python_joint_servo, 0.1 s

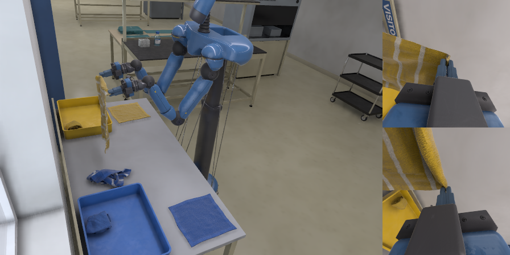R joints -17 24 126 -18 -74 -81, 652 -104 1329, 98 0 -21, 21 0 98, 2. L joints -14 22 127 -14 -72 97, 652 129 1319, 98 0 -21, 21 0 98, 6. Torso joints 773. Base. Camera 951 1563 2045, -43 -73 -54, -89 44 11
right.servo_j([-0.304, 0.416, 2.205, -0.307, -1.286, -1.418])
right.gripper.move(0.002)
left.servo_j([-0.240, 0.376, 2.221, -0.246, -1.250, 1.698])
left.gripper.move(0.006)
torso.move(0.773)
base.move(0.000, 0.000, 0.000)

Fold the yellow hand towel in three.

right.servo_j([-0.303, 0.376, 2.198, -0.311, -1.239, -1.403])
right.gripper.move(0.000)
left.servo_j([-0.241, 0.335, 2.209, -0.251, -1.194, 1.712])
left.gripper.move(0.004)
torso.move(0.789)
